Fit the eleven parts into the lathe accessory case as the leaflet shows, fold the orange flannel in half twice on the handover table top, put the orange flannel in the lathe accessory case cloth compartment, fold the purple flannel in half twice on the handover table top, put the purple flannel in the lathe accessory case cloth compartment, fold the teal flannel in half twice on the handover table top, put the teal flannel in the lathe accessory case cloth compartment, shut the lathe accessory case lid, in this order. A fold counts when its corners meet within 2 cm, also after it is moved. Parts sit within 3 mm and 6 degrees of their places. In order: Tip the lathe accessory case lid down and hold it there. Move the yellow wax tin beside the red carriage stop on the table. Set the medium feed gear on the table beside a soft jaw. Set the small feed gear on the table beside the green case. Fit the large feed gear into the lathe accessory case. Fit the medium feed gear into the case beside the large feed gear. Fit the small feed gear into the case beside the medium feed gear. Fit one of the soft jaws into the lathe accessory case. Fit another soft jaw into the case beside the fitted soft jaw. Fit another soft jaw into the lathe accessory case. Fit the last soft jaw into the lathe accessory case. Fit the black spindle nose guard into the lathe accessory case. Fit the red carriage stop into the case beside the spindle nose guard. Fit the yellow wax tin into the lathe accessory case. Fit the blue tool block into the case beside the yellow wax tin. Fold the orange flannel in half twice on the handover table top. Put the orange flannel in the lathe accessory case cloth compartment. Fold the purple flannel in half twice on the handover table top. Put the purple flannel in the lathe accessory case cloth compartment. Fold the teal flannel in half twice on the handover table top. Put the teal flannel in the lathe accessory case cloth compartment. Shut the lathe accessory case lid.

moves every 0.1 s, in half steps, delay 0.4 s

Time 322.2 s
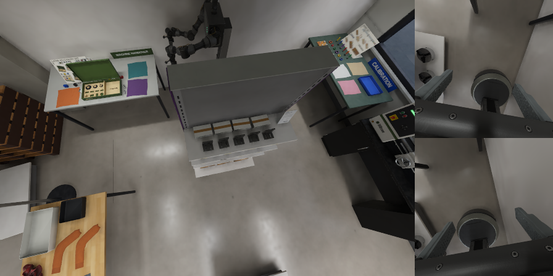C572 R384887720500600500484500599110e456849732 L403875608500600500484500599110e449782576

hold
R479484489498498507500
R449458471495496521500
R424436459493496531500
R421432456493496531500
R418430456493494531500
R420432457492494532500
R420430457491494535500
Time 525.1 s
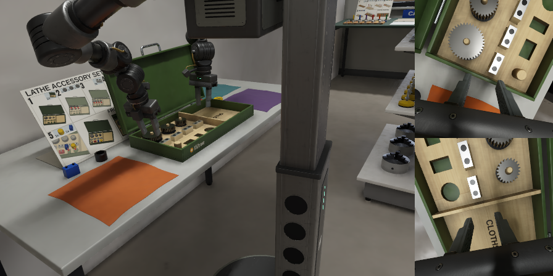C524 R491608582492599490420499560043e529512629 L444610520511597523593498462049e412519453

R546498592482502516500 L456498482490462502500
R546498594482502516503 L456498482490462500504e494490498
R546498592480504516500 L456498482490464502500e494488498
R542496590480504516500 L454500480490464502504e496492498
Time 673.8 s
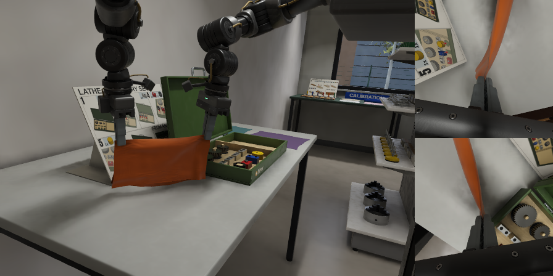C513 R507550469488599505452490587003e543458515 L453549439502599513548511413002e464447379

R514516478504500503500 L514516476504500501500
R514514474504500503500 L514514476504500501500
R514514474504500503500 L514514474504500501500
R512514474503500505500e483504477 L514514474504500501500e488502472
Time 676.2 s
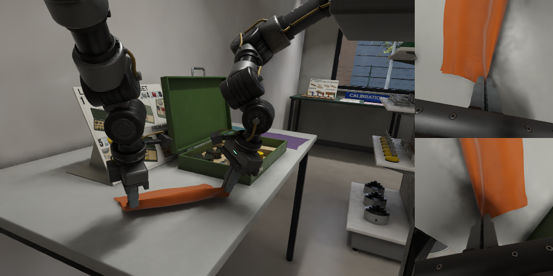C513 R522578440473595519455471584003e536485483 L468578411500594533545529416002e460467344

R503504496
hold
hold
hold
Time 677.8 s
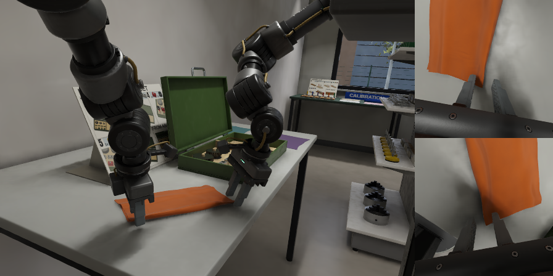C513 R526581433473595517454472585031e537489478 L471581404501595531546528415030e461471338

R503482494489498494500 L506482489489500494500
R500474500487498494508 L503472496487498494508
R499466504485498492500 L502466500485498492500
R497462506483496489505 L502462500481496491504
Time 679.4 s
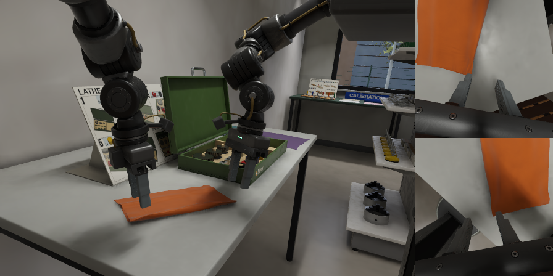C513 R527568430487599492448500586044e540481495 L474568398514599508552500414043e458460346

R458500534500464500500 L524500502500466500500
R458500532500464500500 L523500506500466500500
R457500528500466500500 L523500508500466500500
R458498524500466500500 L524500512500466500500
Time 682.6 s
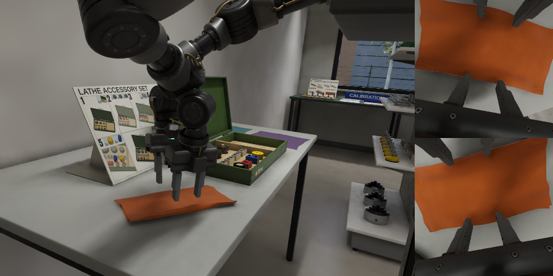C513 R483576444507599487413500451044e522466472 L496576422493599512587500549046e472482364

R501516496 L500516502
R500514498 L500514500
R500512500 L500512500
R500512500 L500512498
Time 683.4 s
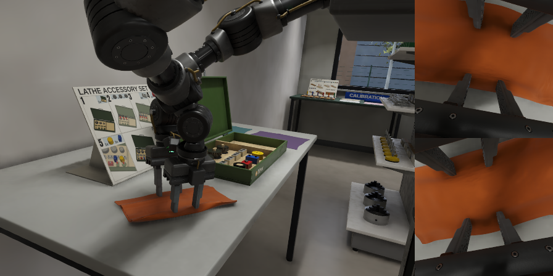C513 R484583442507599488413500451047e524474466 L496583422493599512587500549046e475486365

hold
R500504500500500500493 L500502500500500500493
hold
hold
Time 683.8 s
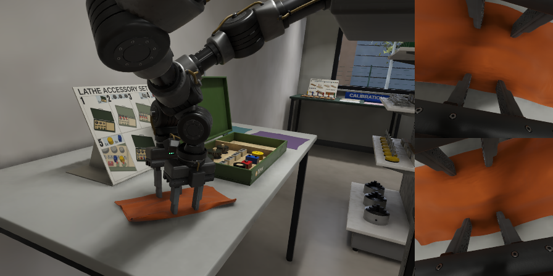C513 R484584442507599488413500451047e525476464 L496584422493599512587500550046e475486365

hold
R502504500500500500497 L500504500500500500497
hold
hold
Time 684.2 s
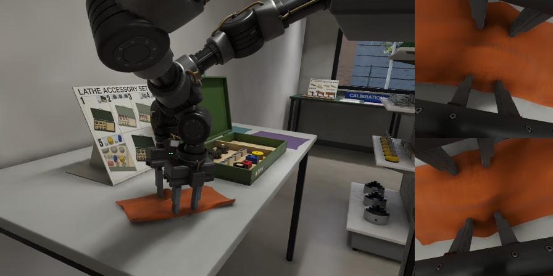C513 R484584442507599488413500451040e525476465 L496584422493599512587500550039e475486365

R500504500500500500497 L500504500500500500497
R500504500500500500497
hold
R500504500498498500495 L500504500498500500496
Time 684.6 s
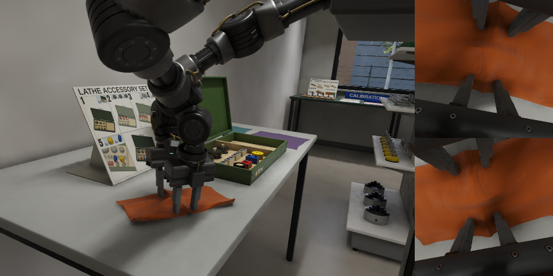C513 R484584442506599489413500451037e525476465 L496584422493599512587500550036e475486365

hold
R500504500500500500500
hold
R500504500500500500497 L500502500500500500496
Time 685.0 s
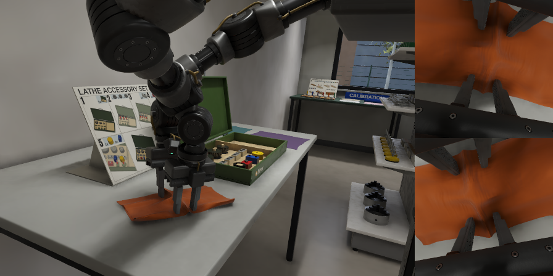C513 R484584442506599489413500451030e525476465 L496584422493599512587500550030e475486365

hold
hold
hold
hold
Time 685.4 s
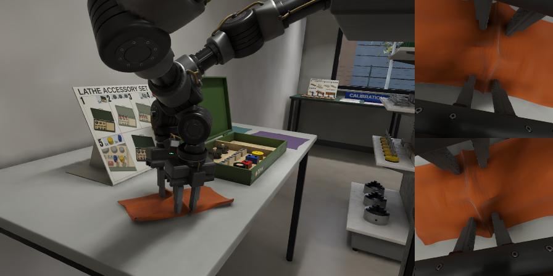C513 R484584442507599489413500451027e525476465 L496584422493599511587500550026e475486365

hold
R500504500500500500495 L498504500500500500496
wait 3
R500504500498500500497 L500502500500500500496
hold
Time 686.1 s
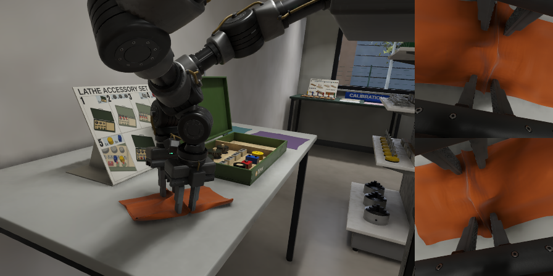C513 R484584442507599489413500451022e525476465 L496584422493599511587500550026e475486365

hold
R500504500500500500495 L500504500500500500496
hold
hold
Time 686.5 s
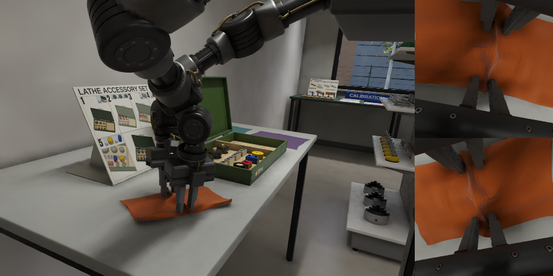C513 R484584442507599488413500451019e525476465 L496584422493599511587500550018e475486365

R500504500500500500496 L500502500500500500495
hold
hold
R500504500500500500497 L498504500500500498497
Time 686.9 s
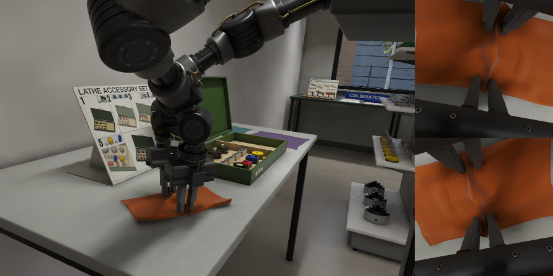C513 R484584442507599488413500451015e525476465 L496584422493599512587500550015e475486365

hold
L498502500500500500503
hold
R500504500500498500497 L500504500500500500497
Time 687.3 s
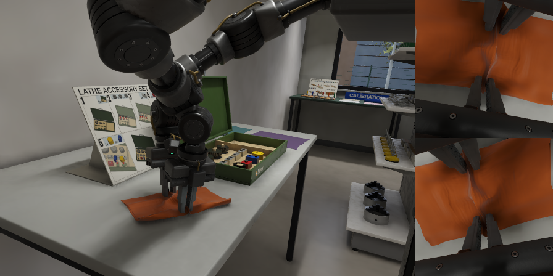C513 R484584442507599488413500451008e525476465 L496584422493599512587500550005e475486365

L500502500500500500497
hold
L500504500500500500503
L500504500500500500495
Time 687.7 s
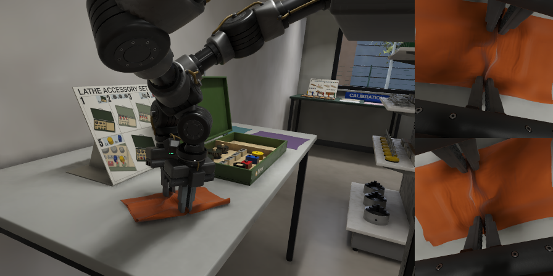C513 R484584442507599489413500451005e525476465 L496584422493599512587500550007e475486365

R502504500498500500490
hold
hold
hold
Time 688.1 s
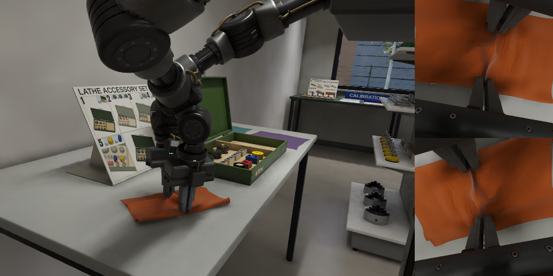C513 R484584442507599489413500450005e525476465 L496584422493599512587500550005e475486365

hold
R500504500500500500510 L500502500500500500510
R500504500500500500509 L500502500500500500509
hold
L500504500500500500497
L500504500500500500494
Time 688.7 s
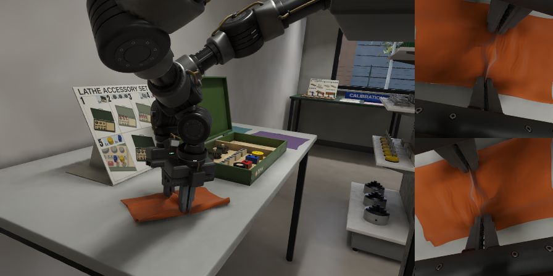C513 R484584442506599488413500450004e525476465 L496584422493599512587500550004e475486365

hold
L500502500500500500507
hold
hold
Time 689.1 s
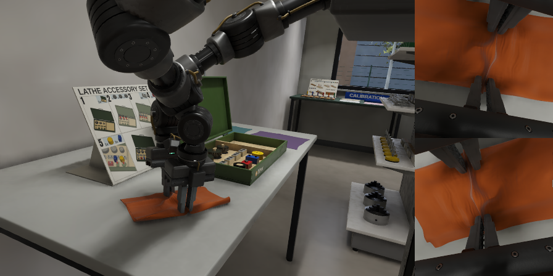C513 R484584442506599488413500450004e525476465 L496584422493599512587500550011e475486365

hold
hold
hold
hold
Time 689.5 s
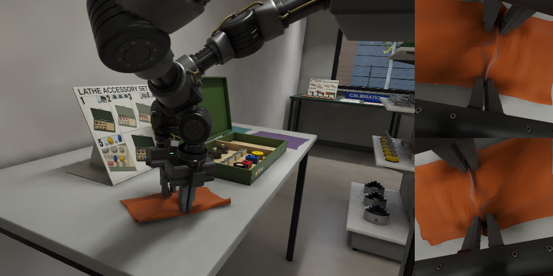C513 R484584442506599488413500450013e525476465 L496584422493599512587500550009e475486365

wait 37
R502504500500500500506 L498504500500500500507
hold
hold
hold
R500504502500500498507 L500502500500500500506
hold
R500504500500500500500
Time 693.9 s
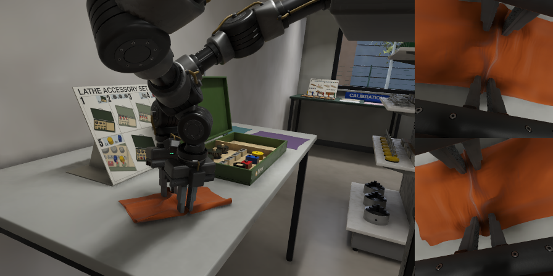C513 R484584442506599488413500450019e525476465 L496584422493599512587500550012e475486365

hold
hold
hold
hold
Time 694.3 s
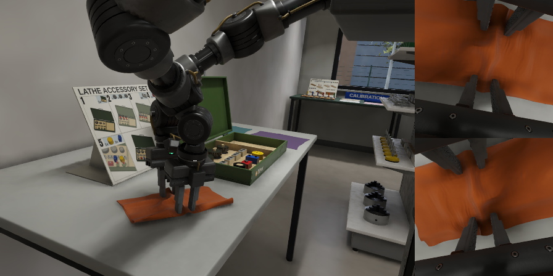C513 R484584442507599488413500450026e525476464 L496584422493599512587500550025e475486365

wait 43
R500504500500500500506 L500504500500500500507
hold
hold
hold
R502504502500500500507 L500502500500500500507
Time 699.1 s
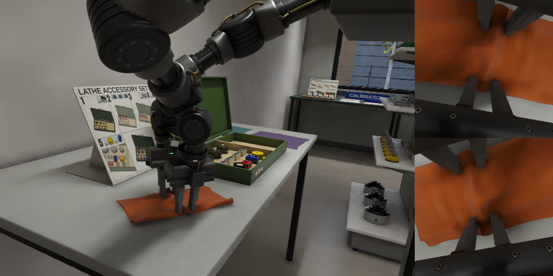C513 R484584442507599488413500451026e525476465 L496584422493599512587500550025e475486365

hold
hold
hold
R500504500500500500507 L500504500500500500507
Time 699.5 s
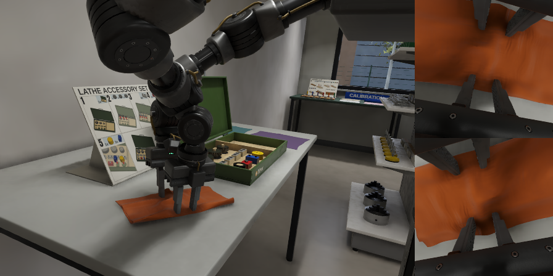C513 R484584442507599489413500451032e525476465 L496584422493599512587500550031e475487365

hold
R502504500
hold
R502504500498500500506 L500502500500502500506
hold
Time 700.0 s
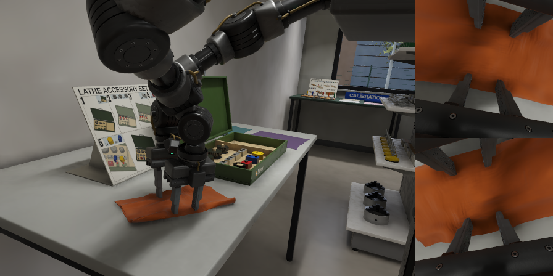C513 R484584442506599489413500451045e525476465 L496584422493599512587500550044e475487365

hold
hold
hold
hold
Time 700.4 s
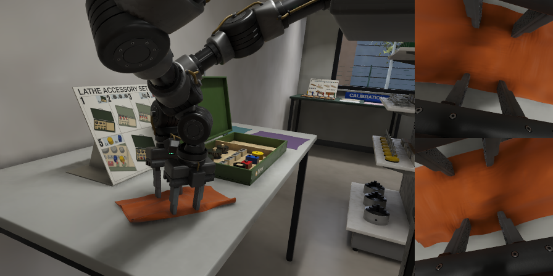C513 R484584442506599488413500451050e525476465 L496584422493599512587500549050e475486364

R502498500 L500498500e497492506
R502492500 L500492500
R500488502 L500486502
R500486502500500500495 L500484502500498500493
R500486500 L500484500500498500495
R500484500500500498489 L500486498500500500489
R500484500 L500486500
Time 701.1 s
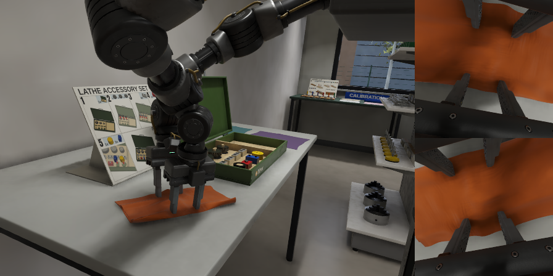C513 R484583442506599488413500451051e525475466 L496583422493599512587500549050e475485365

R500484500 L500486500
L500490500
R502496500
hold
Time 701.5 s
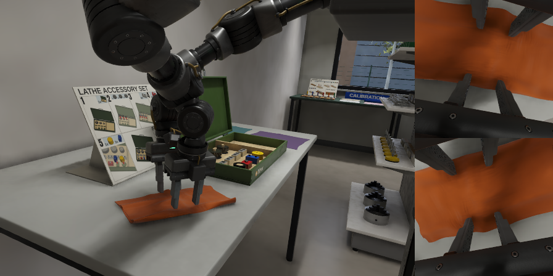C513 R484580442507599488413500451040e525473468 L496580422493599512587500549045e474484365

hold
hold
hold
R501506494500498500500 L502506498500498500506
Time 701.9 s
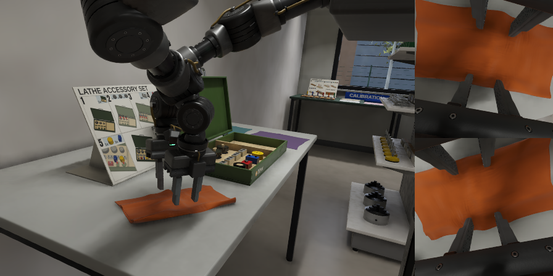C513 R484578442507599488413500451040e524472470 L496578422493599512587500549039e473483365

R502512490 L503512496
R500514488498498500500 L505514497500498500500
R500514490498498500500 L503514496502498500500
R499512494500498500500 L505512497
R501512496 L502512498
R500512498 L502510500
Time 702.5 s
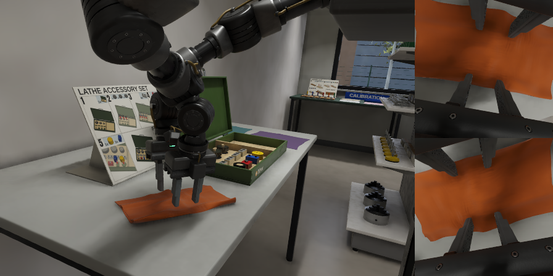C513 R484580441507599488413501450040e524472468 L496580422493599512586500550045e473484365

R502512498 L500510500
R500510500 L500510500
R500508500 L500510500
R500506502
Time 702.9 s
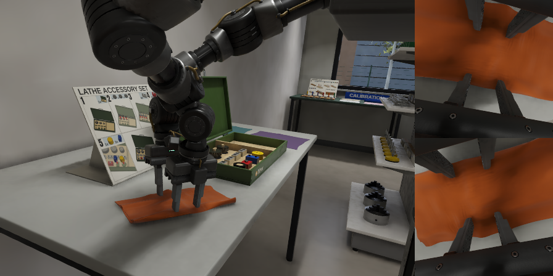C513 R484582440508599488414501449040e525475465 L497582421493599513586500551045e474486364

L500504500
hold
L500504500
R502504502500500500504
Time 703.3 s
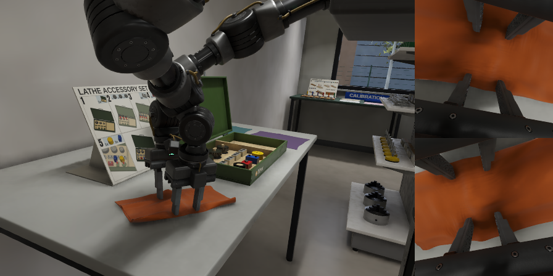C513 R484584440508599488414500449040e525476463 L497584421492599513586500551045e475487364

hold
R504506503500500500507
R506506503
R505506505
hold
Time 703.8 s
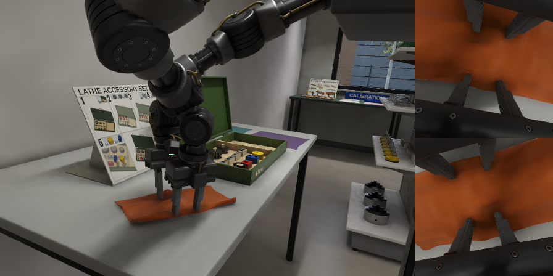C513 R484584440507599488414500449040e525476463 L497584421492599513586500551045e475487364

hold
R504506503
hold
hold
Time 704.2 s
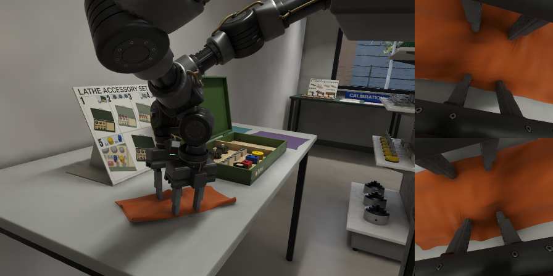C513 R485584440507599488414500449046e525476464 L497584421493599513586500551045e475487364

R504506503500500498495 L500504500498500500495
hold
hold
hold
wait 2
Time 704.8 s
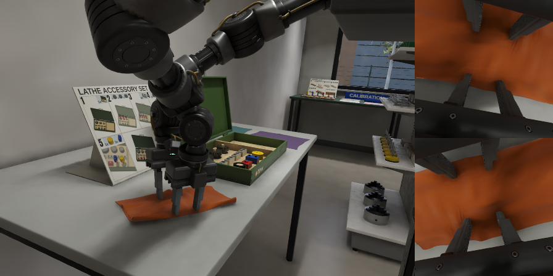C513 R485584440507599488414500449046e525476464 L497584421493599512586500551042e475487364

R502506500500500500496 L498504500500498500497
hold
hold
hold
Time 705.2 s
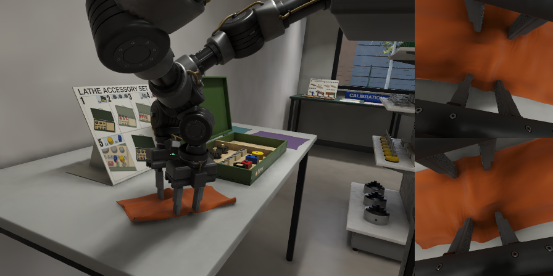C513 R485584440507599488414500449041e525476464 L497584421493599512586500551041e475487364

R502504500500500498496 L498504498500500500495
hold
hold
hold
R502506500498500500496 L500504500500500500497
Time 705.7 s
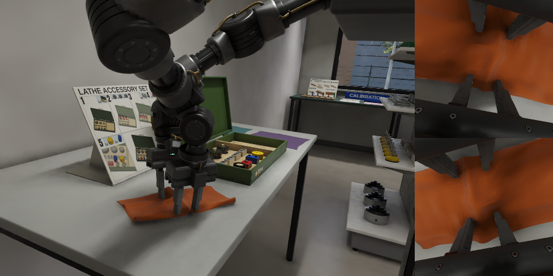C513 R485584440507599488414500449038e525476464 L497584421493599512586500551038e475487364

hold
hold
hold
R502506500500500500496 L498504500500500500496
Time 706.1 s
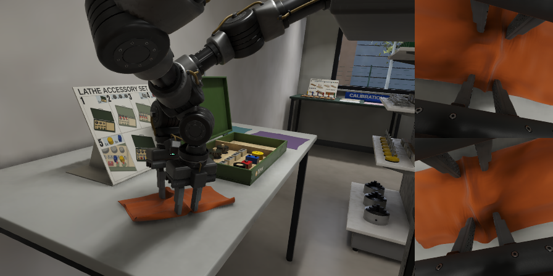C513 R485584440508599488414500449034e525476464 L497584421493599513586500551033e475487364

hold
hold
hold
R500506500500500498495 L498504498500500500496
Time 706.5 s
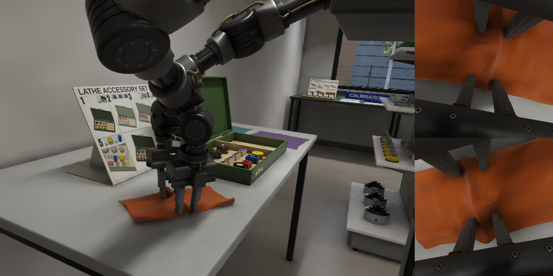C513 R485584440507599488414500449030e525476464 L497584421493599513586500551030e475487364

hold
hold
hold
R502506500500500500497 L500504500498500500496
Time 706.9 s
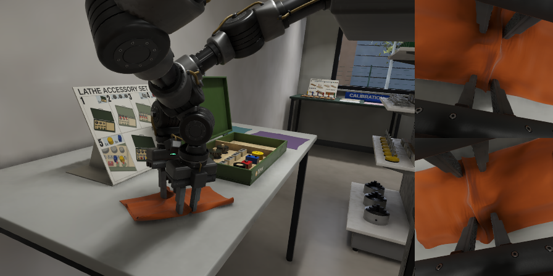C513 R485584440507599488414500449022e525476465 L497584421493599513586500551022e475487364

hold
L500504500500500500500
hold
R502506502500500500495 L498504498500500500496
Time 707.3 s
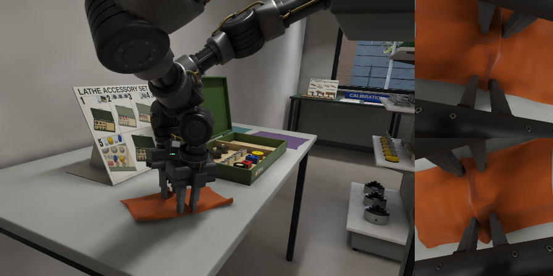C513 R485584440508599488414500449019e525476463 L497584421493599513586500551019e475487363

hold
hold
hold
R502506500500500498496 L500504500500500500495
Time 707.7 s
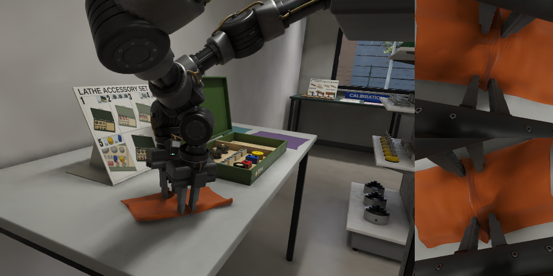C513 R485584440507599488414500449015e525476464 L497584421492599513586500551015e475487364

hold
hold
hold
R502506500498500500497 L498504500500500500497
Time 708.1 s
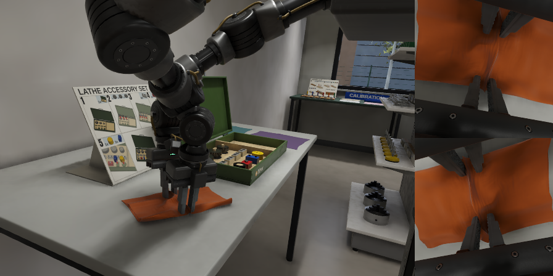C513 R485584440507599488414500449012e525476464 L497584421492599513586500551011e475487364

R502506500498500500504
R502506500500500500508 L498504498500500500503
R500506500500500500490
R500506500500500500497 L498504498498500500497
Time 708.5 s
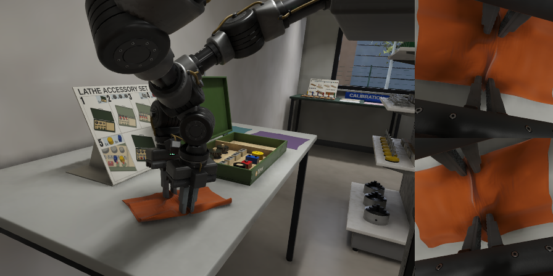C513 R485584440508599488414501449009e525476464 L497584422492599513586500551006e475487364

L498504500498500500497
L498504500
R502506500500500500503 L498504500500500500503
R502506500500500498495 L498504500500500500495
